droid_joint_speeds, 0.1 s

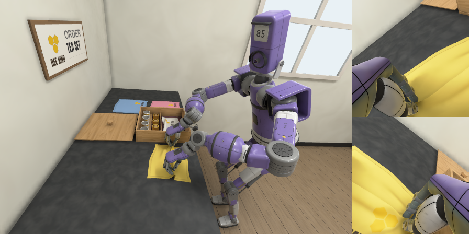R joints 92 9 -82 87 28 -85 78, 554 75 45, 0 0 -100, 100 -2 0, 0, tips 15 40 124, 21 54 125, 4 54 125, -13 50 122. L joints 90 59 -79 103 44 -55 53, 566 257 43, 1 1 -100, -100 3 -1, 0, tips 15 -40 124, 21 -53 125, 4 -55 125, -13 -49 122. Torso joints 409. Base. Camera 663 816 648, -13 -86 -49, -99 10 10

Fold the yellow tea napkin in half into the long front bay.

[0.15, 0.00, 0.04, 0.04, 0.15, -0.10, -0.03, 1.00, 0.002, 0.032, -0.014, -0.004, -0.018, -0.009, 0.000, 0.000, 0.000, 0.000, -0.011, 0.000, 0.13, 0.06, 0.07, 0.08, 0.25, -0.15, -0.12, 1.00, 0.005, -0.025, -0.006, -0.001, 0.017, -0.006, 0.000, 0.000, 0.000, 0.000, 0.000, 0.000, 0.002, 0.000, 0.000, 0.00]
